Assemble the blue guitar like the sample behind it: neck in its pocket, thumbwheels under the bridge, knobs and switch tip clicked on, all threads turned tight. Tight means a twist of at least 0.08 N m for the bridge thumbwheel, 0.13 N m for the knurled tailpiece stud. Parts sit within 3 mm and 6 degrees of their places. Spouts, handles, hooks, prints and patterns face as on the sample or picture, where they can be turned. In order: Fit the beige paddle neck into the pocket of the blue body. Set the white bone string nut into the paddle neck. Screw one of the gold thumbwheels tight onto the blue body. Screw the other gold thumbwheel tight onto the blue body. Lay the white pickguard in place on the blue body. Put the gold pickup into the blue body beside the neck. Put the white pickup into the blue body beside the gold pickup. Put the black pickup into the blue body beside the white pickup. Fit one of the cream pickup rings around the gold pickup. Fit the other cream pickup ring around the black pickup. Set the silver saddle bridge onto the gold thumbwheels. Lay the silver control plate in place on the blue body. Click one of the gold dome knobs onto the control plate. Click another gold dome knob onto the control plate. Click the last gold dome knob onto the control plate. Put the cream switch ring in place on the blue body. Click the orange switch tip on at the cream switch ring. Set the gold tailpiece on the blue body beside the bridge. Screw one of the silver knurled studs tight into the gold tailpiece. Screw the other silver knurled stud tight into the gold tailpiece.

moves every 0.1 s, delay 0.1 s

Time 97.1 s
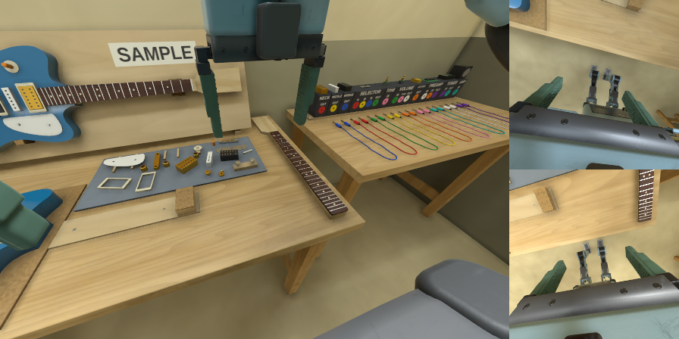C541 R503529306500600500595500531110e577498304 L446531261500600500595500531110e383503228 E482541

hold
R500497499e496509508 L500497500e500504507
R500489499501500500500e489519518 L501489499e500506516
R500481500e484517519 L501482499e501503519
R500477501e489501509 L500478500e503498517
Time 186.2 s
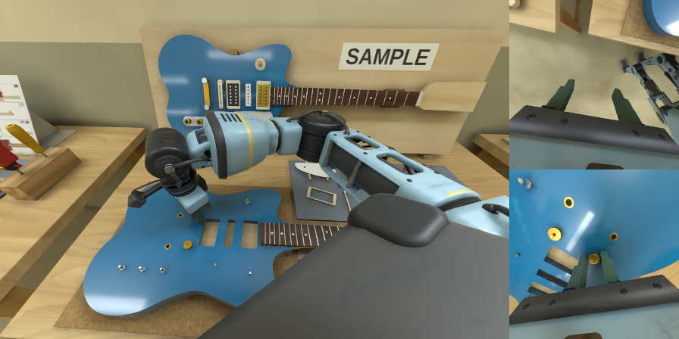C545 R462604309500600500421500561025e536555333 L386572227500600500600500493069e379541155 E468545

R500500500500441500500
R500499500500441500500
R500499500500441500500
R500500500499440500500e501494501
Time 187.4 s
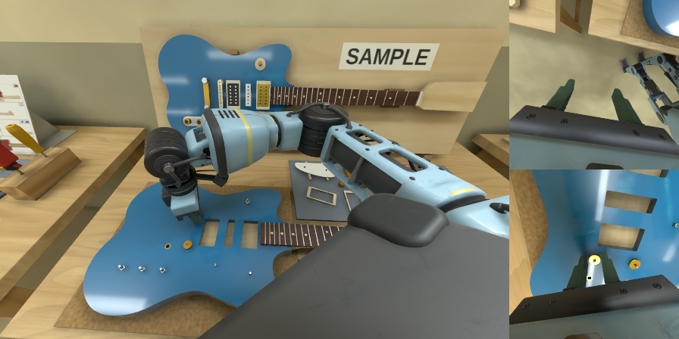C545 R462603309500600500542500409025e536552333 L386572227500600500600500493069e379541155 E468545

R500500500499440500500
R500500500500441501500e499495500
R500500500500441501500
R500499500500441500500
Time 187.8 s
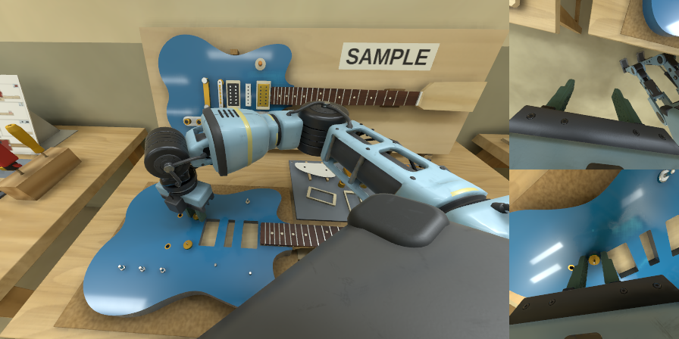C545 R462603309500600500597500475025e536550333 L386572227500600500600500493069e379541155 E468545

R500500500500440500500
R500500500500440500500
R500500500500441500500
R500500500500441500500
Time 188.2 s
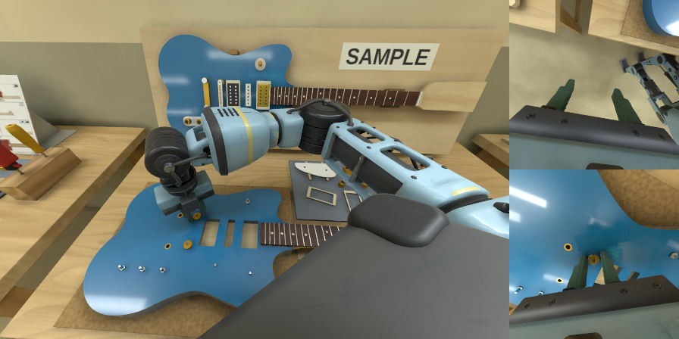C545 R462603309500600500580500560025e536550333 L386572227500600500600500493069e379541155 E468545

R500500500500441500500
R500500500500441500500
R500500500500454500475
R500500500500478500500
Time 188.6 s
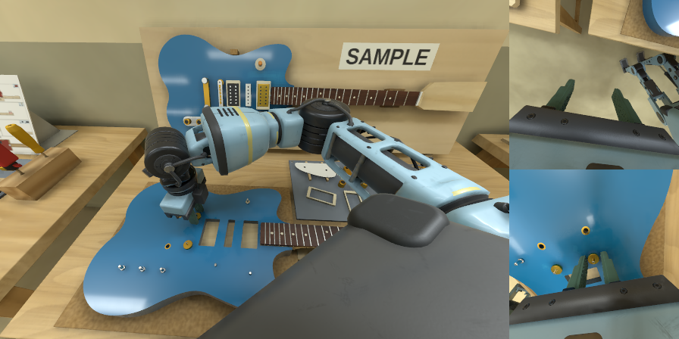C545 R462603309500600500503500600025e536550333 L386572227500600500600500493069e379541155 E468545

R500500500500494500500
hold
R500500501500514500500e500497500
R500500501500537500500
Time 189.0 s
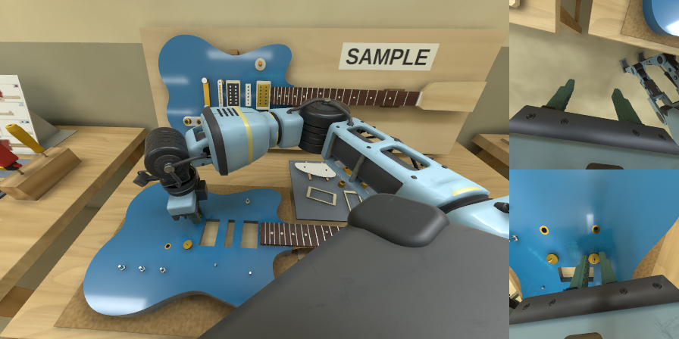C545 R462603309500600500483500599019e536550333 L386572227500600500600500493069e379541155 E468545

R500500501500554500500
R500500501500559500500
R500500501500560500500
R500500501500560499500
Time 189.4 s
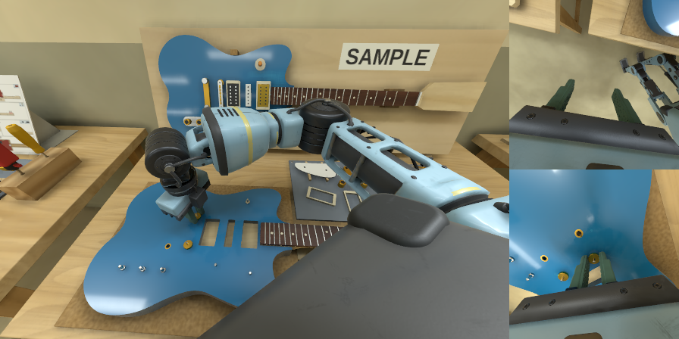C545 R462604309500600500559500581019e536550333 L386572227500600500600500493069e379541155 E468545

R500500501500560499500e499499500
R500500501501560500500
R500500502501561500500
R500500502500560499500
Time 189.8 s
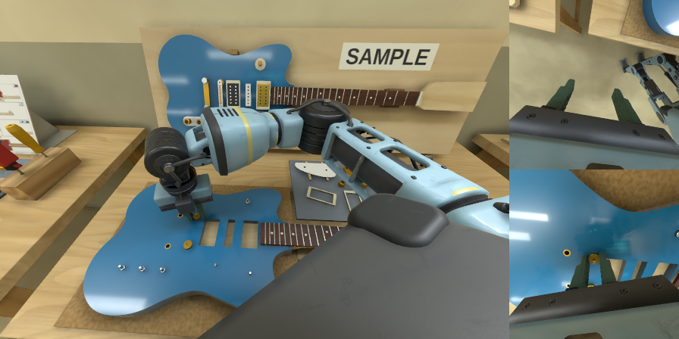C545 R462603309500600500599500516019e536550333 L386572227500600500600500493069e379541155 E468545

R501500502500560499500
R501500502501561499500
R501500501501560499500e500499500
R501500501500560499500
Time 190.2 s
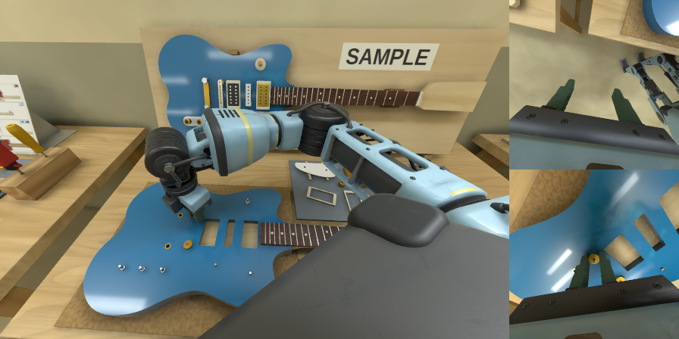C545 R462603309500600500574500433019e536551333 L386572227500600500600500493069e379541155 E468545

R501500501500560499500
R501500501500560499500
R501500501500560499500
R501500501500560499500
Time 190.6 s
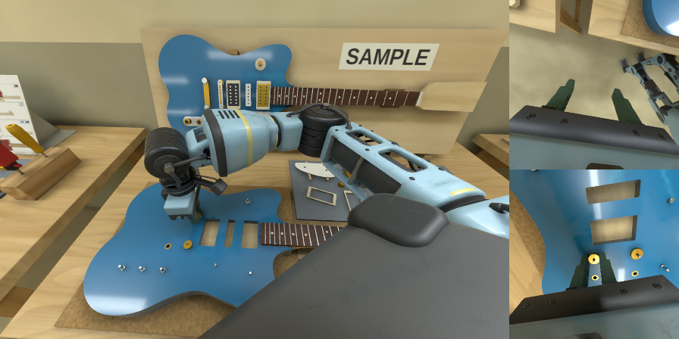C545 R462604309500600500494500400019e536552333 L386572227500600500600500493069e379541155 E468545

R501500501500560499500e500500500
R501500501500560499500
R501500500500559499500
R501500500500559499500
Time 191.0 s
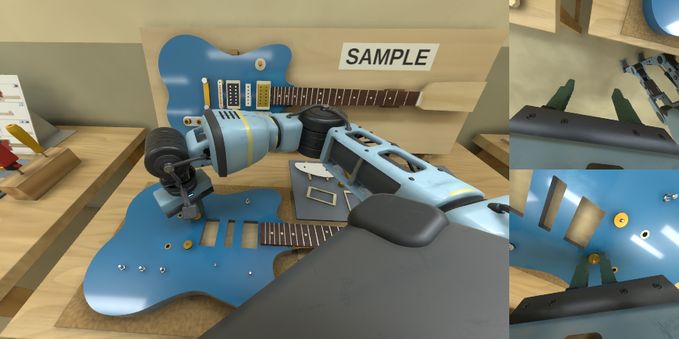C545 R462604309500600500418500442019e536553333 L386572227500600500600500493069e379541155 E468545

R501500500500559499500
R501500500500560499500
R500500500500560499500
R500500500500559499500e500501500
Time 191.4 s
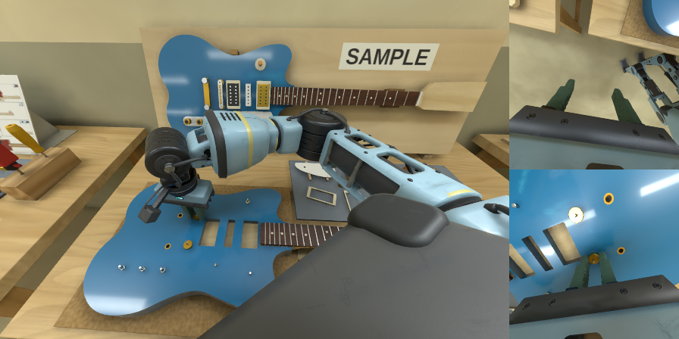C545 R462604309500600500404500527019e536555333 L386572227500600500600500493069e379541155 E468545

R500500500500546499500
R500500500500522499500
R500500500500506500500
hold
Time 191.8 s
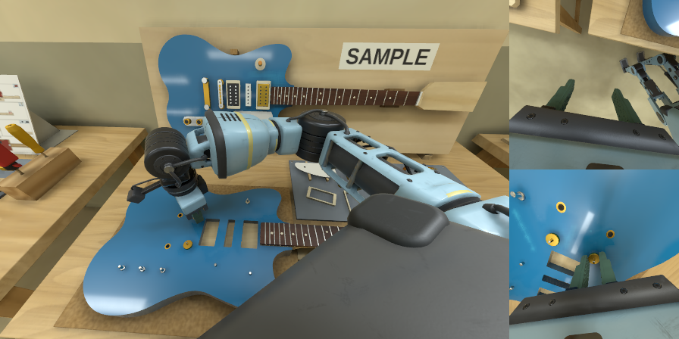C545 R462603309500600500439500579019e536555333 L386572227500600500600500493069e379541155 E468545

hold
R500500500500499500510
R500500500500500500506
hold
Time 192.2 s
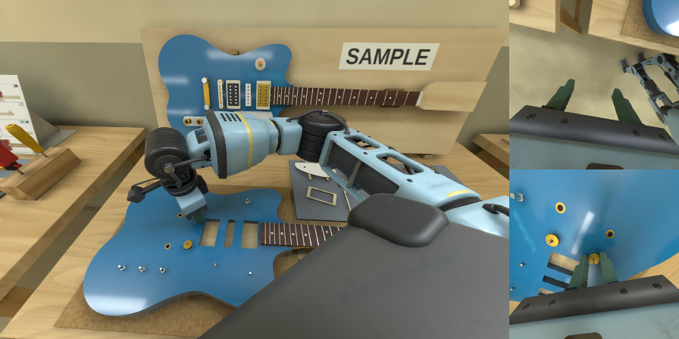C545 R462603309500600500439500579028e536555333 L386572227500600500600500493069e379541155 E468545

hold
R500500500500488500500
R500500500500467500500
R500500500500452500500
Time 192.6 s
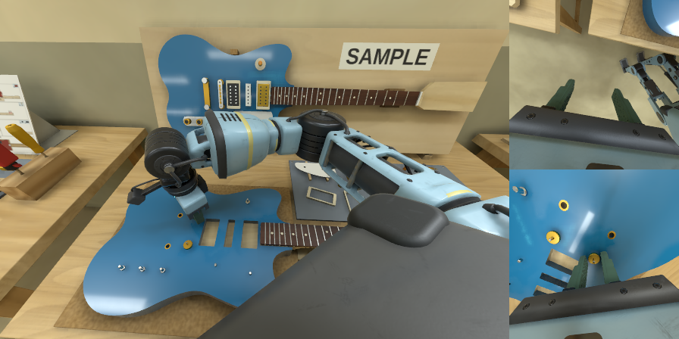C545 R462603309500600500429500571025e536555333 L386572227500600500600500493069e379541155 E468545

R500500500500448500500
R500500500500448500500
R500499500500447500500
R500499500499447500500
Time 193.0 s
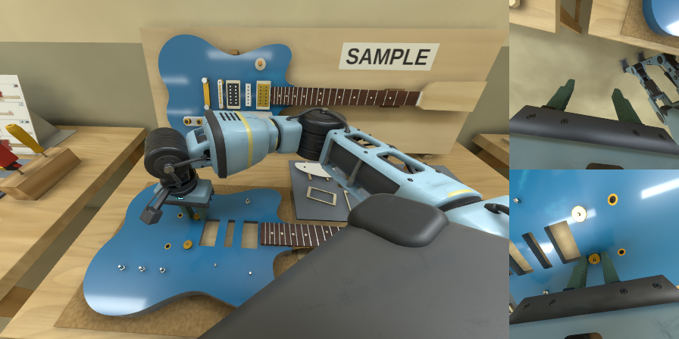C545 R462603309500600500400500501025e536554333 L386572227500600500600500493069e379541155 E468545

R500500500499447500500
R500500500500448500500
R500500500500448501500e501493501
R500500500500447501500
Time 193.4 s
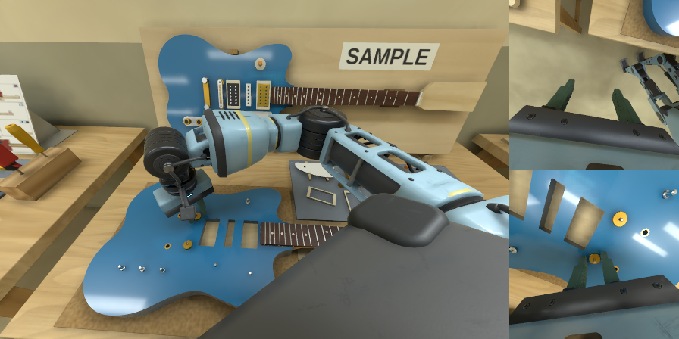C545 R462603309500600500429500429025e536553333 L386572227500600500600500493069e379541155 E468545

R500500501500447500500
R500500500500448500500
R500500500500447500500
R500500500500459500475
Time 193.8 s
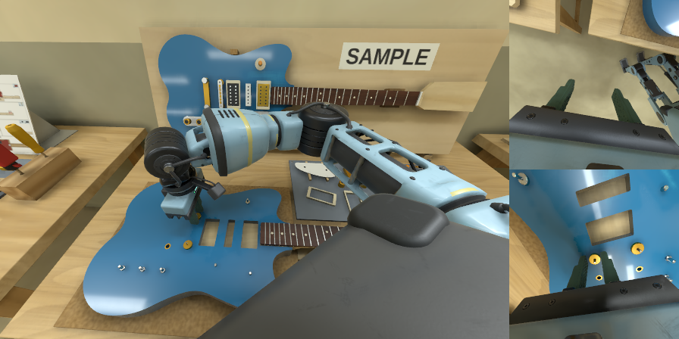C545 R462603309500600500501500400025e536551333 L386572227500600500600500493069e379541155 E468545

R500500500499481500500
hold
R500500501500500500500
R500500501500512500500
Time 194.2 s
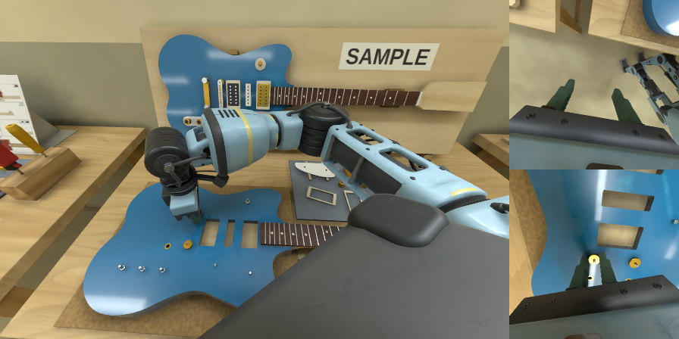C545 R462603309500600500528500404019e536551333 L386572227500600500600500493069e379541155 E468545

R499500501500533500500
R499500501500548500500
R499500501500552500500
R500500501500554500500
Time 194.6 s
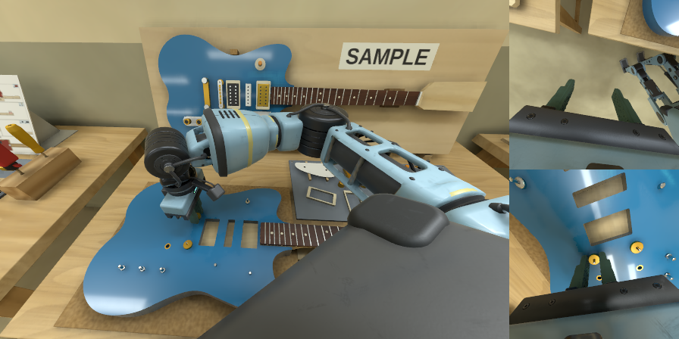C545 R462603309500600500478500403019e536552333 L386572227500600500600500493069e379541155 E468545

R500500501500554500500e500499500
R500500501500554499500
R500500502500553499500
R500500502501554500500
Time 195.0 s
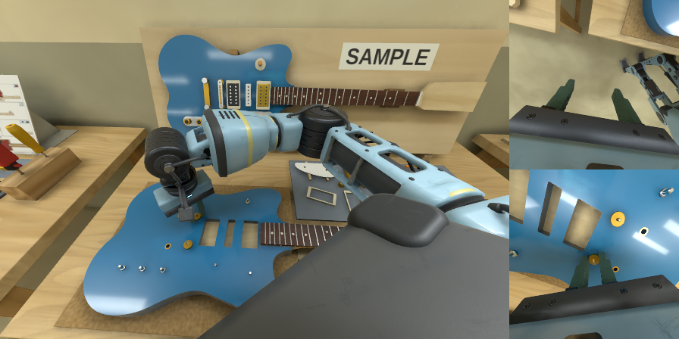C545 R462603309500600499415500447019e536553333 L386572227500600500600500493069e379541155 E468545

R500500502501554500500
R500500502501554499500
R500500501500554499500
R500500500500543500500
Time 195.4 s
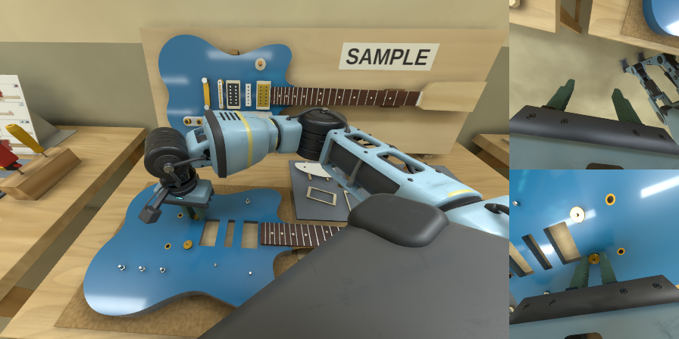C545 R462603309500600500403500523020e536554333 L386572227500600500600500493069e379541155 E468545

R500500500500521500500
hold
hold
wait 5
R499500500500522500500
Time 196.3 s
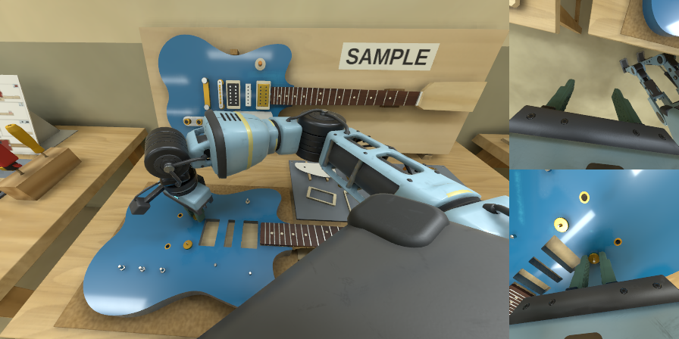C545 R462603309500600500413500550019e536555333 L386572227500600500600500493069e379541155 E468545

R499500500500540500500
R499500500500531500500e499499500
hold
hold
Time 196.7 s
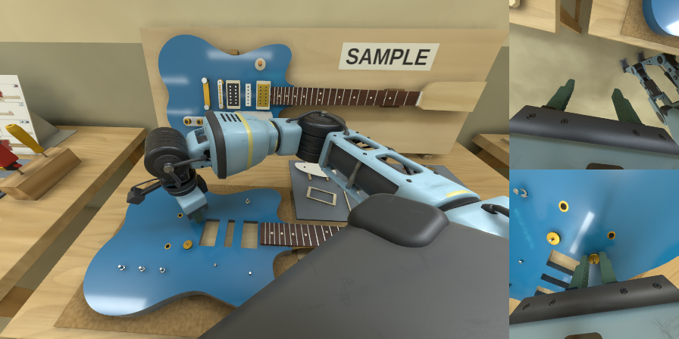C545 R462603309500600500437500578020e536556333 L386572227500600500600500493069e379541155 E468545

hold
R500500501500501500510
R500500501500501500505
hold
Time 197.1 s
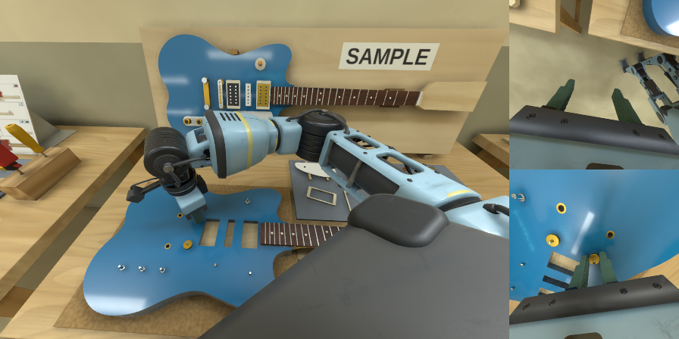C545 R462603309500600500439500579028e536555333 L386572227500600500600500493069e379541155 E468545

hold
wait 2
R500492500
R500483500
R503474501500497500500
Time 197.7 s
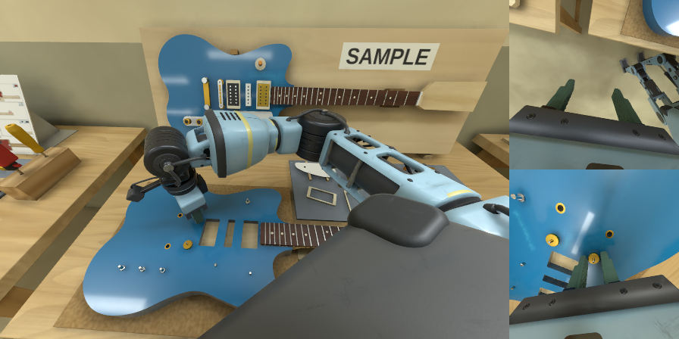C545 R462602309500600500439500579025e536555333 L386572226500600500600500493069e379541155 E468545

R507470503500494500540
R517477509500487500540
R528489514500480500540
R537498518500474500537
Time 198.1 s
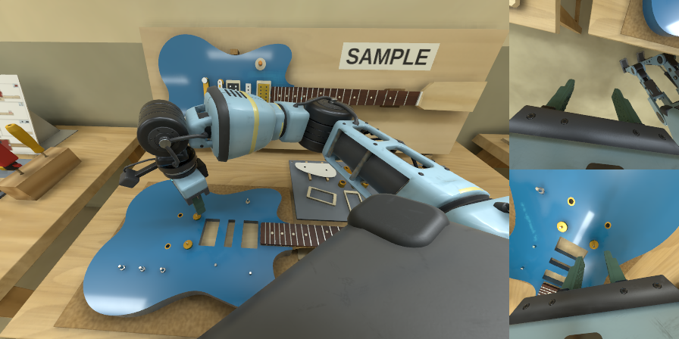C545 R466591311500600500431500572045e539549334 L386572227500600500600500493069e379541155 E468545

R541502520500470500500
R543503521500468500500
R543502521500468500500
R543502522500468499500
